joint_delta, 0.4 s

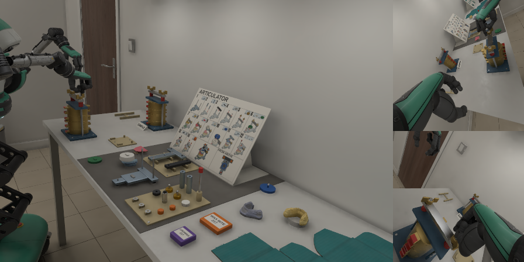R joints 139 48 -106 126 88 -40 37, 457 19 205, 15 20 -97, 60 76 25, 0, tips 21 44 80, 17 47 124, 7 44 75, -10 40 66, -22 38 60. L joints 146 102 -89 124 111 -92 -1, 369 350 263, 0 -1 -100, -86 51 0, 36, tips 15 -21 124, 24 -72 125, 7 -73 125, -10 -40 66, -21 -39 59. Torso joints 155. Base. Camera 650 -1449 513, 22 93 -31, 98 -21 6

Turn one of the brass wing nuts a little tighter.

R491507500486511502471500t499500501i499501501m500501500r500500500l500500500 L500499500500500501501501t500500500i500500500m500500500r500500499l500500500 B500500500
